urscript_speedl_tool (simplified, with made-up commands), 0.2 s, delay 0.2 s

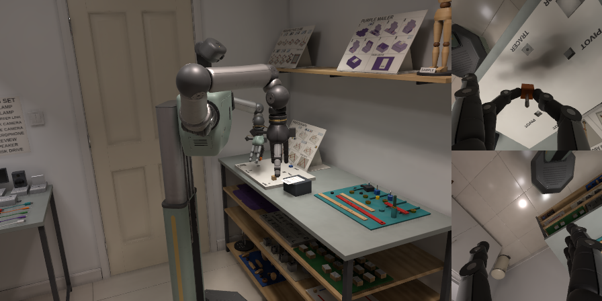R 160 394 1183, 0 100 -1, 19 1 98, 126, tips 0 -75 145, 23 74 147, 0 74 147, -23 74 147. L 181 679 2231, 0 100 0, 52 0 85, 16, tips 0 18 144, 23 -87 141, 0 -15 146, -23 -87 141. Base. Camera 800, -1 27 96, 100 5 0

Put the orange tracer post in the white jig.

right: speedl(in_tool([-0.015, -0.004, 0.006, 0.00, 0.01, 0.00]), a=5)
right: rq_move(0)
right: set_thumb([0.000, 0.000, 0.000])
right: set_index([0.000, 0.000, 0.000])
right: set_middle([0.000, 0.000, 0.000])
right: set_ring([0.000, 0.000, 0.000])
left: speedl(in_tool([-0.012, 0.001, 0.001, 0.00, 0.01, 0.00]), a=5)
left: rq_move(253)
left: set_thumb([0.000, 0.000, 0.000])
left: set_index([0.000, 0.000, 0.000])
left: set_middle([0.000, 0.000, 0.000])
left: set_ring([0.000, 0.000, 0.000])
set_base([0.002, -0.001, 0.00])
